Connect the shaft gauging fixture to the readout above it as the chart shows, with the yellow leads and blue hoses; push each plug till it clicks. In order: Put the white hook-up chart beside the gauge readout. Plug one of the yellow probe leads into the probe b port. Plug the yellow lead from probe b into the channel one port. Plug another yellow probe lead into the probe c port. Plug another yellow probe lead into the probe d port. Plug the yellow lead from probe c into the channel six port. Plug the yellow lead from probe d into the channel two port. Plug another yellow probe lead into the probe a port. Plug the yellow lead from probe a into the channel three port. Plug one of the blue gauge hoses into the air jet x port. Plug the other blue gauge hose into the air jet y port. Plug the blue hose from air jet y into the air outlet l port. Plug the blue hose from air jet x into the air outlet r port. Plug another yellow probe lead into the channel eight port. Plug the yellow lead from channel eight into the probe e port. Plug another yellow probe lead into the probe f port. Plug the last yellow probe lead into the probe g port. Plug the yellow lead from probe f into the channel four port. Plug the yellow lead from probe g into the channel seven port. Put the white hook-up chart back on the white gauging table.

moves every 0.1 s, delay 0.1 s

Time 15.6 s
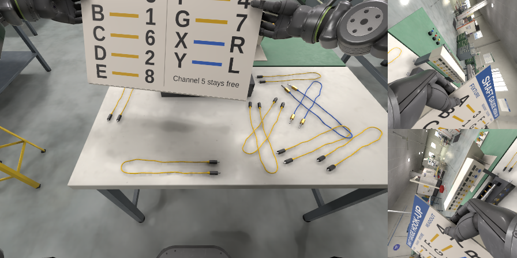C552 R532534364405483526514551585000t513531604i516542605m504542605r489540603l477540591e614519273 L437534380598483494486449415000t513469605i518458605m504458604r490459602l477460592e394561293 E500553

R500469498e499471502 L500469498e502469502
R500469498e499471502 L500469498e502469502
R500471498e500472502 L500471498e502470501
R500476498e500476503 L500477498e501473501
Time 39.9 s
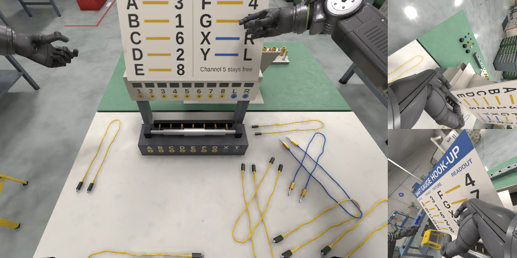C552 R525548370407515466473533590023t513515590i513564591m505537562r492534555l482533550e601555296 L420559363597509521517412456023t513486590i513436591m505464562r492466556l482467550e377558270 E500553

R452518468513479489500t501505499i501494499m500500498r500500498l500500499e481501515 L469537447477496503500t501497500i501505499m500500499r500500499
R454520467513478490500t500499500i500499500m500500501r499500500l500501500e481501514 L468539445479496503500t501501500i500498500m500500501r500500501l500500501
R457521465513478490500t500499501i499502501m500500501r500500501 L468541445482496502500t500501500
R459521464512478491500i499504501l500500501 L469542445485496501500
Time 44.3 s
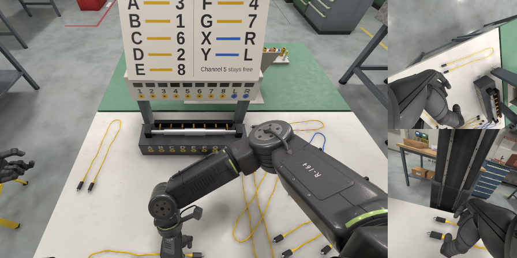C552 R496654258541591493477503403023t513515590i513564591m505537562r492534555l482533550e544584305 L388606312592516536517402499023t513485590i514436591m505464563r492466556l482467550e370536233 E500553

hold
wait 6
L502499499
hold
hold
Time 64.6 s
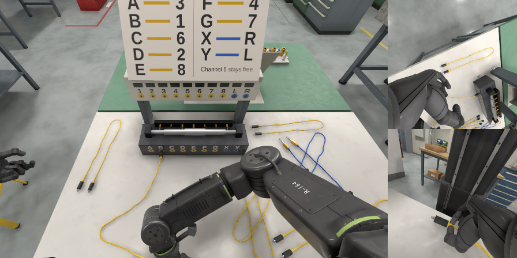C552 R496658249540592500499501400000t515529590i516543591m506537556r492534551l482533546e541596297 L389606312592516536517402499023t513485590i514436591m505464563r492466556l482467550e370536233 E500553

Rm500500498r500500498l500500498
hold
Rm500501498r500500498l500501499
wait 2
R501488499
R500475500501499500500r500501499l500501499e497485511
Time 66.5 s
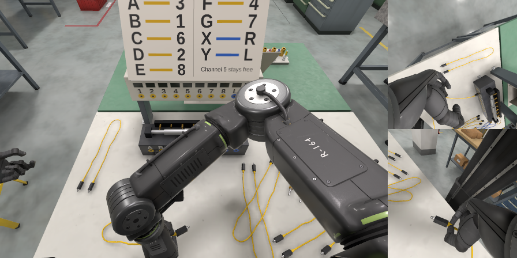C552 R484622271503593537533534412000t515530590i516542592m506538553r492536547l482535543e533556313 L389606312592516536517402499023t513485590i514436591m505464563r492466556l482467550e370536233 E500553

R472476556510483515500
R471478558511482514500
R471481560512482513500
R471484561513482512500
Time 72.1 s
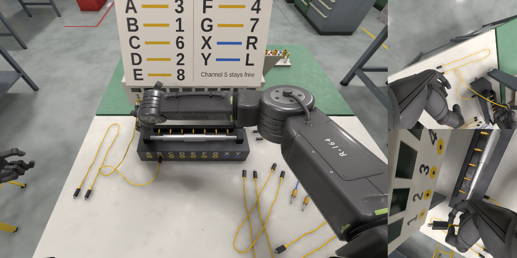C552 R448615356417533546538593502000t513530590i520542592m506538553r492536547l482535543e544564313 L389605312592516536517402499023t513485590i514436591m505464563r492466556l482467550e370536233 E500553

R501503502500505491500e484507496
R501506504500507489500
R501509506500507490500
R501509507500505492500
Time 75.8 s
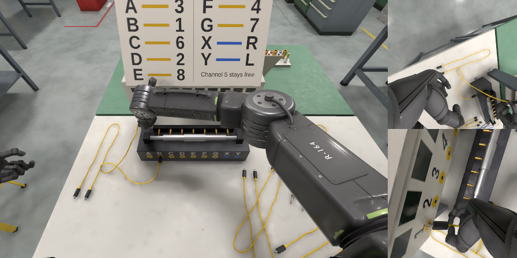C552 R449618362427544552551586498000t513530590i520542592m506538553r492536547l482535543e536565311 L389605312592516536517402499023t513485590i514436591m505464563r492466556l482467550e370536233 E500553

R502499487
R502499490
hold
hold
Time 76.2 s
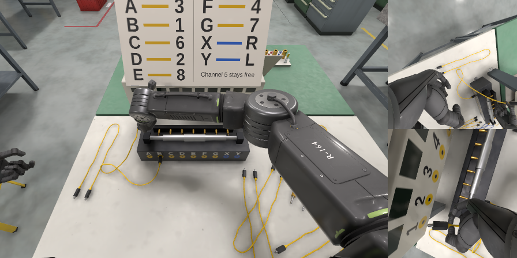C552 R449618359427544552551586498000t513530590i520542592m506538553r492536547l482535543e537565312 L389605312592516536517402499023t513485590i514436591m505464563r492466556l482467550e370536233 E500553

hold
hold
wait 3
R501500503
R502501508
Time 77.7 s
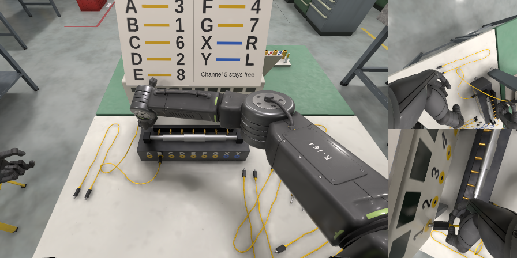C552 R449619363427544552551586498000t512530590i517542592m506538553r492536547l482535543e535566311 L389605312592516536517402499023t513485590i514436591m505464563r492466556l482467550e370536233 E500553

Rt504512494i501488492
Rt505513494i503487491
Rt505513493i503487490
hold
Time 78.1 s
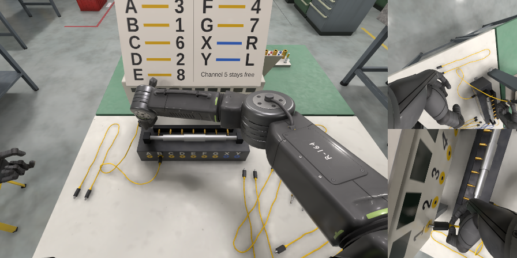C552 R449619363427544552551586498000t511530590i516542592m506538553r492536547l482535543e535566311 L389605312592516536517402499023t513485590i514436591m505464563r492466556l482467550e370536233 E500553

hold
R501498499
R501497499
R501494499
R501493499
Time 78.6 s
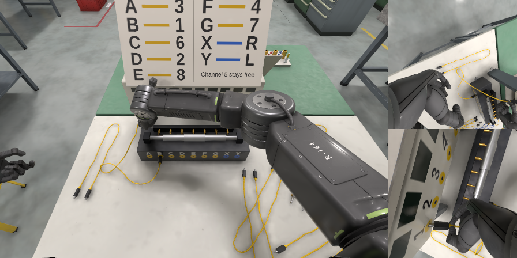C552 R449618363427544552551586498000t511530590i516542592m506538553r492536547l482535543e535565311 L389605312592516536517402499023t513485590i514436591m505464563r492466556l482467550e370536233 E500553

R500491498
R500490498
R500489498
R500489499
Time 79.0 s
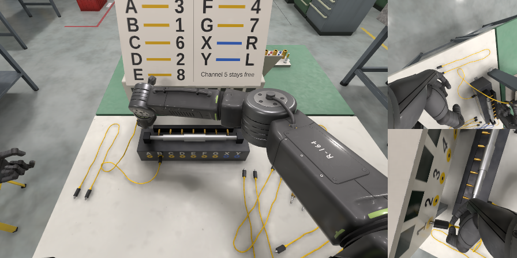C552 R449616363427544552551586498000t512530590i516542591m506538553r492536547l482535543e536564312 L389605312592516536517402499023t513485590i514436591m505464563r492466556l482467550e370536233 E500553

R500490499
R500491500
R501493503
R501495507
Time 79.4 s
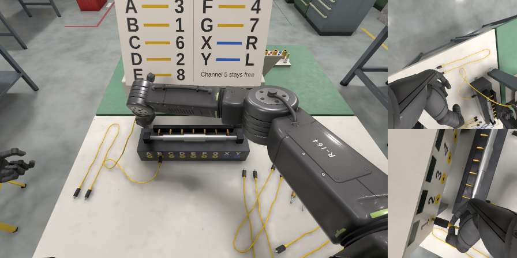C552 R449614362427544552551586498000t513530590i516543592m506538553r492536547l482535543e536563312 L389605312592516536517402499023t513485590i514436591m505464563r492466556l482467550e370536233 E500553

R501497509
R501498510
R502498509
R502499507
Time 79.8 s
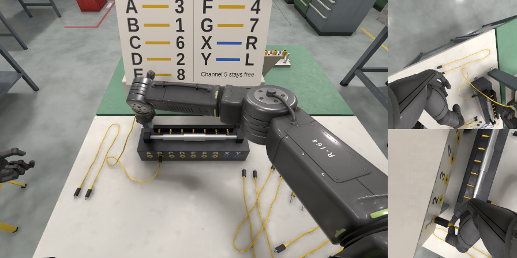C552 R449613365427544552551586498000t513530590i516543592m506538553r492536547l482535543e535563313 L389605313592516536517402499023t513485590i514436591m505464563r492466556l482467550e370536234 E500553

hold
hold
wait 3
R501499497t503511495i502489492m500500501
R501499490t502502499i500501498m500498503r500499503l501498502
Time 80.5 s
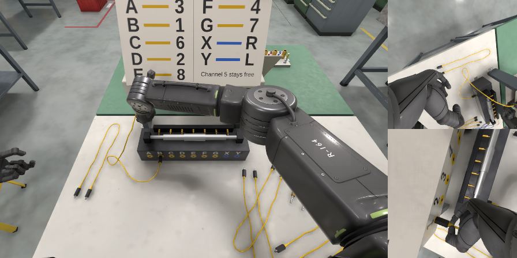C552 R449613365427544552551586498000t513530590i516543591m506538553r492536547l482535543e535563313 L389605313592516536517402499023t513485590i514436591m505464563r492466556l482467550e370536234 E500553

R501499481t501490501i498516500m500498506r500498507l501498504
R502497473t500485501i497520500m499499507r500498505l501498507
R507486470t499486500i497519500
R516475471499501500500t499491501i499510500m499501504r500500502l500500503e519482507
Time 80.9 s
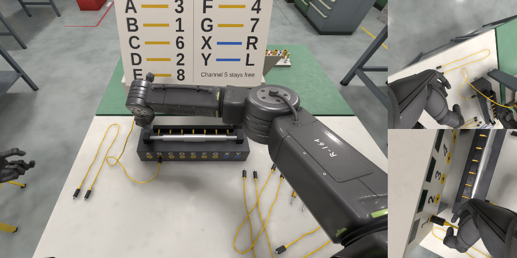C552 R449613358427544552551586498015t514520591i514559592m505536559r492534553l483533548e538562312 L389606312592516535517402499023t513485590i514436591m505464563r492466556l482467550e370536232 E500553

R530469475499501498500t500497500i500503500e529468509
R544470479500502495500t500499500m500500502r500500502e535457509
R549479485500502493500e535460506
R546488491500502493500e530469503
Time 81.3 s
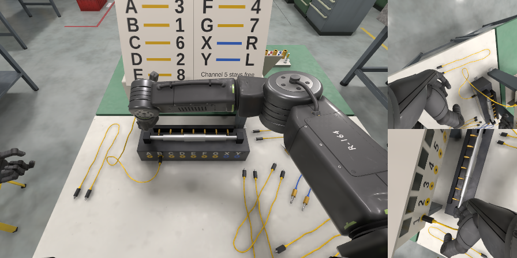C552 R458604351429546553553585497023t514515591i514564591m505536562r492534554l482533550e549551315 L389605312592516536517402499023t513485590i514436591m505464563r492466556l482467550e370536233 E500553

R532494495r500500501
R518498497500501497500
hold
R503500499
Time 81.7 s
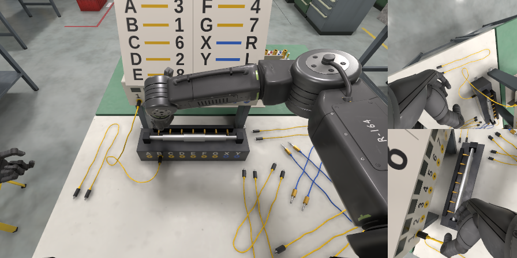C552 R467602350432549554557582497023t514515590i514564591m505536563r492534555l482533550e553547315 L388605312592516536517402499023t513485590i514436591m505464563r492466556l482467550e370536233 E500553

hold
hold
hold
hold
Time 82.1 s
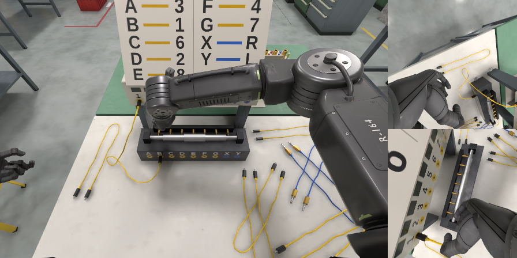C552 R468602350432550554557582496023t514515590i514564591m505536563r492534556l482533550e554547315 L389605312592516536517402499023t513485590i514436591m505464563r492466556l482467550e370536233 E500553

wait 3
R502496498 L501497499
R502490498e499491500 L502491499e499493501
R502481499e499482500 L502481499e499483501
R501472499e498473500 L501472499e500474502
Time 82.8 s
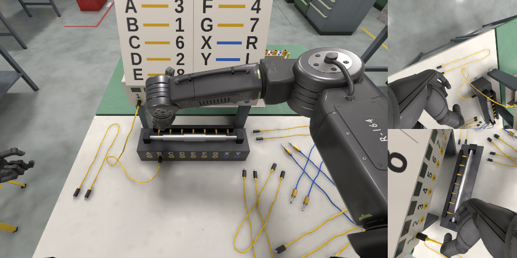C552 R468602350432550554557582496023t514515590i514564591m505536563r492534556l482533550e554546315 L389605312592516536517402499023t513485590i514436591m505464563r492466556l482467550e370535232 E500553

R501467499e499471500 L501467499e500472500
R501466498e499470500 L501466499e500471500
R501466499e499469500 L501465499e500471500
R501470499e499471500 L501469499e500472501
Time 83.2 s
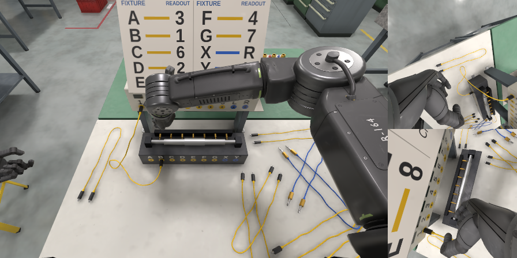C552 R468601350432550554557582496023t514515590i514564591m505536563r492534556l482533550e554545315 L389604312592516536517402499023t513485590i514436591m505464563r492466556l482467550e370534232 E500553

R501474499e498474500 L501474499e500475502
R501481499e498480500 L501481499e499480503
hold
hold
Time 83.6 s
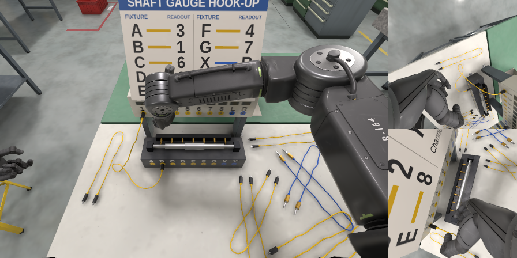C552 R468601350432550554557582496023t514515590i514564591m505536563r492534556l482533550e554546315 L389604312592516536517402499023t513485590i514436591m505464563r492466556l482467550e370535233 E500553

hold
hold
hold
R513500498500501498500
R526503498501502496500
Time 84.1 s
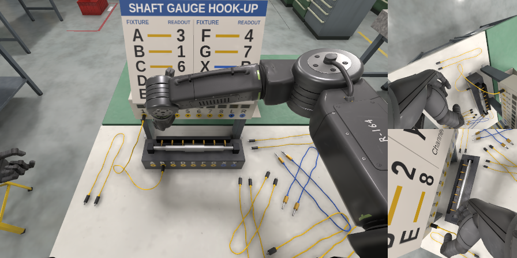C552 R468602350432550554557582496023t514515590i514564591m505536563r492534556l482533550e554547315 L389606312592516536517402499023t513485590i514436591m505464563r492466556l482467550e370536233 E500553

R543506498501503493500e523485498
R554509498500503491500e526473496
R563513498499504489500e526470495
R567516497499505488500e531476493
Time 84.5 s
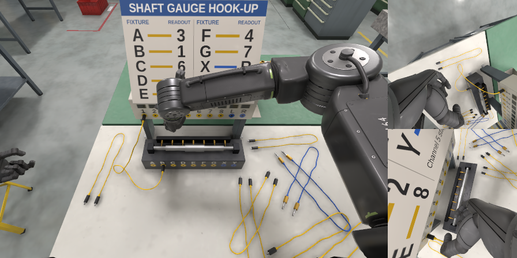C552 R480605349438554557563578495023t514515590i514564591m505536563r492534556l482533550e563541314 L389605312592516536517402499023t513485590i514436591m505464563r492466556l482467550e370536233 E500553

R569518495498506488500
R569521493497506488500
R569522491496507488500
R568524489495507489500
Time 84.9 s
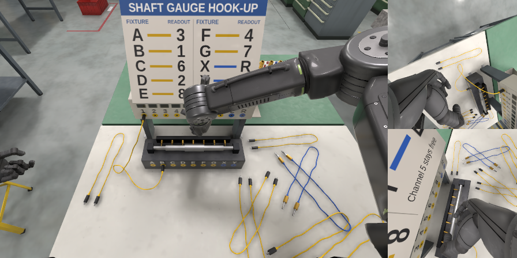C552 R502611348448562559572569490023t514515590i514564591m505536563r492534556l482533550e574538311 L388605312592516536517402499023t513485590i514436591m505464563r492466556l482467550e370536233 E500553

R567524487495507489500
R566526484494507489500
R565527481494507490500
R564528479493508490500
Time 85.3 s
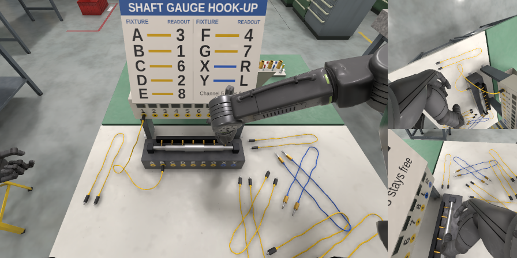C552 R523619344460571558578560481023t514515590i514564591m505536563r492534556l482533550e584539307 L388605312592516536517402499023t513485590i514436591m505464563r492466556l482467550e370536233 E500553

R562530476493508490500
R561531474492508490500
R559533472492508491500e522509487
R556534471491508491500e521512487
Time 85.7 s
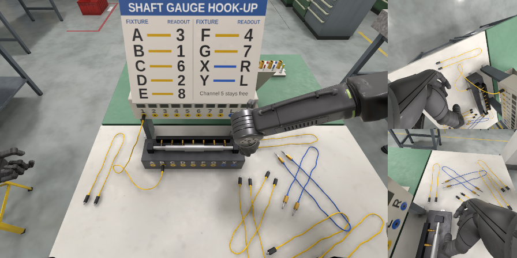C552 R542628337472578556582550471023t514515590i514564591m505536563r492534556l482533550e593542303 L388605312592516536517402499023t513485590i514436591m505464563r492466556l482467550e370536233 E500553

R554536469491509491500e517514489
R552539468491509491500
R550542468492508490500
R547545469492507490500e508528492
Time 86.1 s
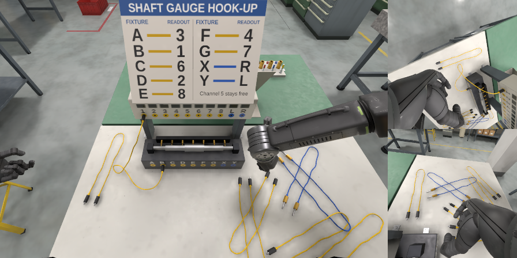C552 R559641328485585550583539459023t514515590i514564591m505536563r492534556l482533550e599548299 L388605312592516536517402499023t513485590i514436591m505464563r492466556l482467550e370536233 E500553

R543549471493506489500e504533494
R540552473494505488500e498536497
R534556475496503488500e488540502
R528557478497501488500
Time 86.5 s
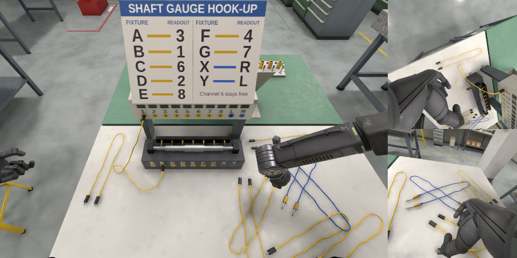C552 R573657319498590544583525451023t514515590i514564591m505536563r492534556l482533550e599559298 L388606312592516536517402499023t513485590i514436591m505464563r492466556l482467550e370536233 E500553

R519552482498500490500
R513543486499499492500
R507528490
hold
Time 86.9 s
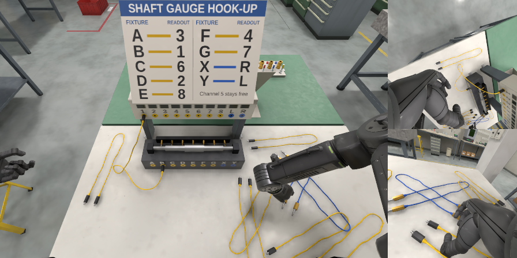C552 R579673314508591541586515450023t514515590i514564591m505536563r492534556l482533550e593570299 L388606312592516536517402499023t513485590i514436591m505464563r492466556l482467550e370536233 E500553

hold
hold
hold
hold
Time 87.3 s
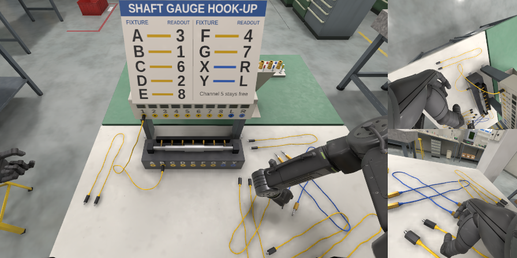C552 R580675313509591542586514451023t514515590i514564591m505536563r492534556l482533550e592571299 L388606312592516536517402499023t513485590i514436591m505464563r492466556l482467550e370536233 E500553

hold
hold
hold
R500501500
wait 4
R503502505t500504500i500495500
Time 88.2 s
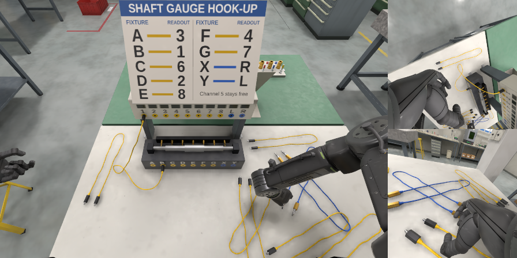C552 R579675313509591542586514451023t514515590i514564591m505536563r492534556l482533550e592571299 L388606312592516536517402499023t513485590i514436591m505464563r492466556l482467550e370536233 E500553

R505505511499500501500
R506511516497500502500i500495500e499507498
R506516517496501503500t500502500i500495500e499513495
R505520513t501502500i501495500e497516495
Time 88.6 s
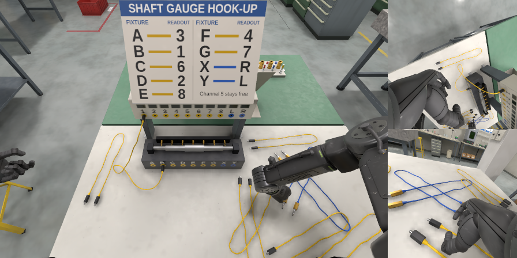C552 R581678317508592539586514450016t514519590i514558591m505536563r492534556l482533550e592573298 L388606312592516536517402499023t513485590i514436591m505464563r492466556l482467550e370536233 E500553

R504520508t501502500i501495500e494518496
R502514502t501503500i501495500
R501507500t500504500i500495500
R500502499500499500500t500504500i500495500
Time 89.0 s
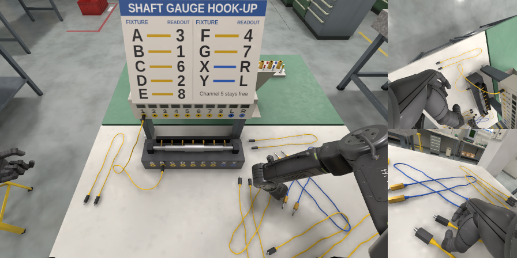C552 R581683319507592538585514449010t515522591i515552592m505536563r492534556l482533550e590577297 L388605312592516536517402499023t513485590i514436591m505464563r492466556l482467550e370536233 E500553

Rt500504500i500495500
Rt500503500i501495500
R501500499t500503500i501495500
Rt500503500i501495500
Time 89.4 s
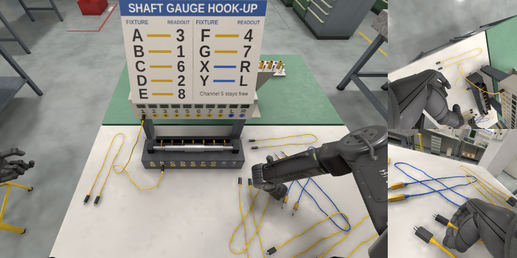C552 R581683319507592538586514450003t515526591i516547592m505536563r492534556l482533550e590577297 L388605312592516536517402499023t513485590i514436591m505464563r492466556l482467550e370536233 E500553

Rt500504500i500495500
Rt500504500
R501499499t500505500
R501493499t500500499i500499499
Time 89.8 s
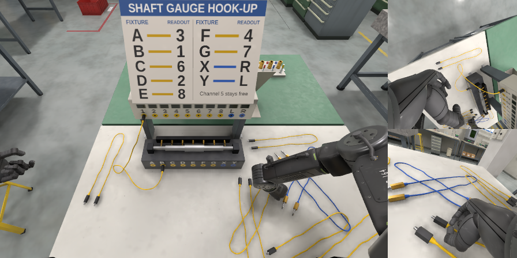C552 R581683319507592538586514450000t514529591i516543593m505536563r492534556l482533550e590577297 L388605312592516536517402499023t513485590i514436591m505464563r492466556l482467550e370536233 E500553

R501486499t501505497i502494496m500500499r500500499
R501480499t501509494i502489492m500500497r500500497l500500498
R501478499t502513492i503487490
R501483499t502513493i501490492m500500497
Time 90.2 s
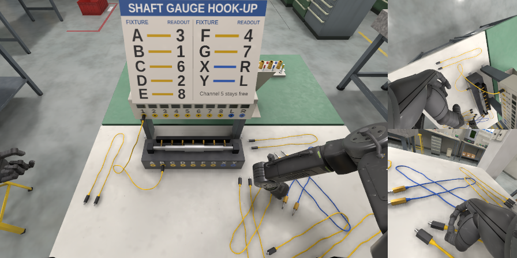C552 R581678319507592538586514450000t514532589i517540590m505536560r492534553l482533548e593573297 L388605312592516536517402499023t513485590i514436591m505464563r492466556l482467550e370536233 E500553

Rm500500497r500500498l501500498
Rr500500498
Ri502490493m500500497r500500498l501501498
Rt502512494r500500498l500500498
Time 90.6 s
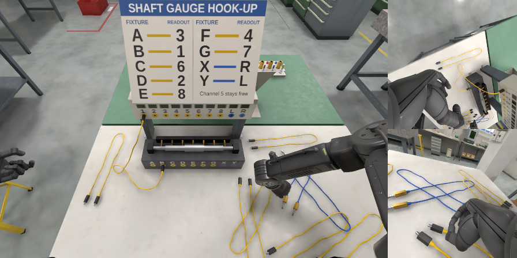C552 R581676319507592538586514450000t514532589i517540590m505536557r492534551l483533546e594572297 L388605312592516536517402499023t513485590i514436591m505464563r492466556l482467550e370536233 E500553

Rm500500497r500500498l500500498
Rt502511495i502492494r500500498l500500498
Rt501505497i501497497m500500498r500500498
Rt501501500i500501500m500500498r500501498l500501498
Rm500501499r500501499l500501500
Rt500500499m500501501r499501501
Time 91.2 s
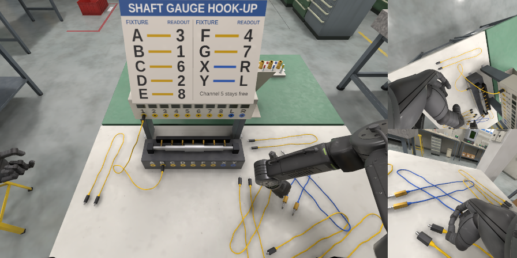C552 R581676319507592538586514450000t514533590i518541591m505536553r492534548l482534543e594572297 L388605312592516536517402499023t513485590i514436591m505464563r492466556l482467550e370536233 E500553

Rt500500499m500501503l500500502
Rm500500503r500500501
R501501500501498500500t500498500i500503500m500500503r500500502
R500502501502495499500t500492501i499512501l501498502
